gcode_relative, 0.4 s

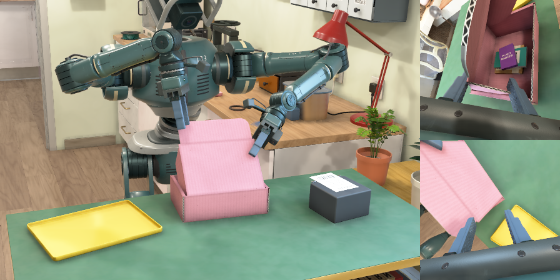R 537 -95 247, 20 15 -97, 91 -39 13, 52. L 510 100 128, 52 -63 -58, -74 1 -67, 63. Base. Camera 1960 -426 697, -91 26 -32, 27 96 2

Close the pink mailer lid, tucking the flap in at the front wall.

T1 G91 G1 X2.5 Y61.8 Z-3.5 A-7.7 B11.5 C18.0 S65.5
T2 G91 G1 X0.0 Y0.0 Z0.0 A0.0 B0.0 C0.0 S60.9
